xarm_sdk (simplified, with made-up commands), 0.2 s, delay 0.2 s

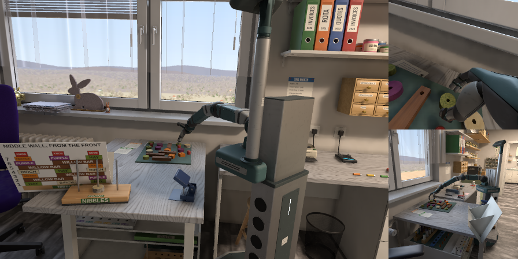R 868 -121 800, 29 33 -90, 75 -66 0, 52, tips 15 13 124, 24 80 125, 6 80 125. Base. Camera -657 959 1341, 76 -61 -23, -62 -78 4
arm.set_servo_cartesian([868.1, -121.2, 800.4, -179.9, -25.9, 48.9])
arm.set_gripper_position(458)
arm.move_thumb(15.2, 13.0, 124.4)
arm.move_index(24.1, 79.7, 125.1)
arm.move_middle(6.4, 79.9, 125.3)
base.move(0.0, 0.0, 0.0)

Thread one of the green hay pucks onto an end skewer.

arm.set_servo_cartesian([871.4, -118.9, 779.2, -180.1, -26.0, 48.9])
arm.set_gripper_position(336)
arm.move_thumb(15.3, 19.8, 124.4)
arm.move_index(24.1, 71.7, 125.1)
arm.move_middle(6.4, 71.9, 125.3)
base.move(-0.1, 0.0, 0.0)
